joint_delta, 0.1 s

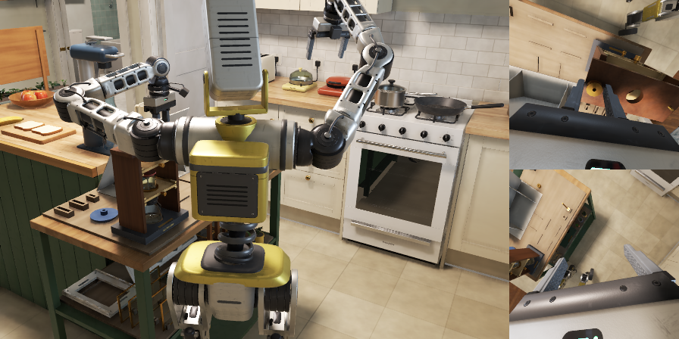R joints 132 30 -93 54 -72 105 6, 528 -235 565, 32 12 -94, 37 -93 0, 104. L joints 110 65 -89 111 105 -104 -62, 385 289 329, 0 0 -100, -94 34 0, 36. Torso joints 480. Base. Camera -1051 -136 804, 92 8 -38, 9 -100 1

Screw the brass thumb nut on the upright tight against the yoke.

R500501500503500499501500 L525501468502506512792501 B500500500
